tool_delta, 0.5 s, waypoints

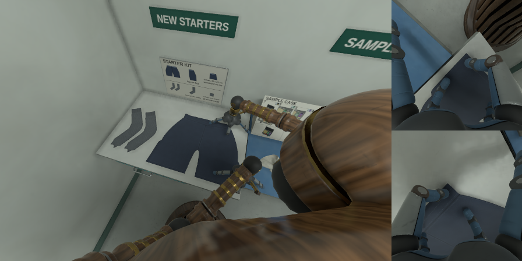R 254 917 630, 0 100 0, -29 0 -96, 59, tips 0 -39 179, 146 0 158, 0 39 179, -146 0 158. L 259 914 234, 0 100 0, -30 0 -96, 60, tips 0 40 179, 146 0 157, 0 -39 179, -146 0 157. Base. Head -22 56. Camera 1738, 0 83 56, 100 0 0

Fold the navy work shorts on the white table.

R499500503500500500501t500500500i500500500m500500500r500500500 L500500503500500500501t500500500i500500500m500500500r500500500
